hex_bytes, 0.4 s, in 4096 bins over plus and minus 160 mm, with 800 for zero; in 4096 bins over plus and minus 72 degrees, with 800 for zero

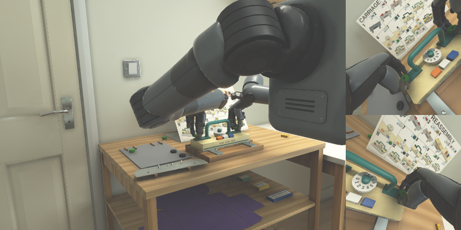R 270 278 1153, 1 100 -1, -31 1 95, 22, tips 17 28 123, 25 65 124, 6 68 124, -13 41 58. L 90 275 1056, -1 100 0, 26 0 -96, 22, tips 18 -28 123, 25 -66 124, 6 -66 125, -14 -42 56. Base. Camera 356, -1 18 98, 100 4 0

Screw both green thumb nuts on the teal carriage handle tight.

8007F98058007F72E8CE77FA80D7F68027EC7FF8007EE8008008008007F27E17FC8048052D5CCA7FA7EB7EF8008008008007F47F8800800800800800800
